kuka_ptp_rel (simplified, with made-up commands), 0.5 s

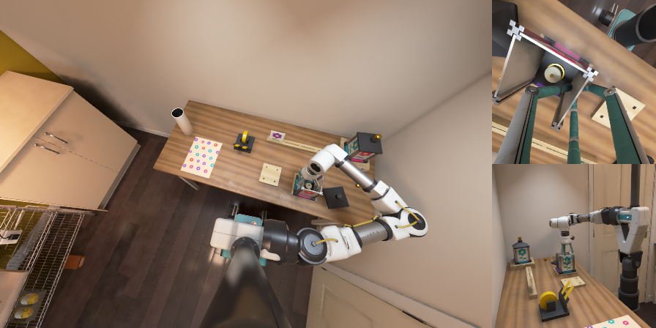R joints 77 72 -79 125 -95 92 149, 357 -262 934, -3 -1 -100, 10 100 -1, 0, tips 0 -9 199, 5 3 199, -4 2 199. Torso joints 371. Base. Camera 54 1 1870, 35 7 -93, 19 -98 -1

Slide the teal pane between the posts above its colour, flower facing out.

PTP_REL {A1 -0.01, A2 -0.05, A3 0.07, A4 -0.22, A5 0.03, A6 0.04, A7 -0.17}
GRIP(6.2)
SET_thumb({thumb_x 0.0, thumb_y -9.8, thumb_z 2.4})
SET_index({index_x 12.2, index_y 7.1, index_z 4.2})
SET_middle({middle_x -11.9, middle_y 7.1, middle_z 4.1})
